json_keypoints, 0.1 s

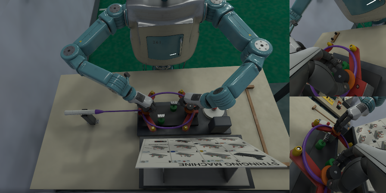R 507 -113 179, 0 -1 -100, 35 94 -1, 35, tips 14 22 124, 24 72 125, 5 71 125. L 508 104 179, 0 0 -100, 47 88 0, 36, tips 16 -21 124, 24 -73 125, 6 -72 125. Base. Camera 868 -49 972, -47 -8 -88, 0 100 -9
{"right": {"points": [507.3, -111.7, 299.1, 497.7, -138.3, 179.2, 516.7, -86.7, 178.9], "thumb": [14.4, 21.6, 124.3], "index": [24.2, 71.7, 125.2], "middle": [5.4, 71.4, 125.0]}, "left": {"points": [507.5, 103.3, 299.5, 520.7, 128.4, 179.6, 494.7, 79.1, 179.4], "thumb": [16.0, -21.5, 124.1], "index": [23.9, -72.6, 125.0], "middle": [6.1, -71.7, 125.2]}, "base": [0.0, 0.0, 0.000]}

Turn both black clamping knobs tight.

{"right": {"points": [507.5, -110.9, 299.1, 510.3, -139.2, 179.2, 505.2, -84.1, 178.9], "thumb": [13.9, 21.9, 124.3], "index": [24.2, 71.8, 125.1], "middle": [6.4, 71.4, 125.0]}, "left": {"points": [508.1, 104.1, 299.5, 509.3, 132.5, 179.6, 507.0, 76.8, 179.4], "thumb": [16.5, -22.0, 123.6], "index": [23.9, -73.2, 124.8], "middle": [6.1, -72.3, 125.2]}, "base": [0.0, -0.1, 0.000]}
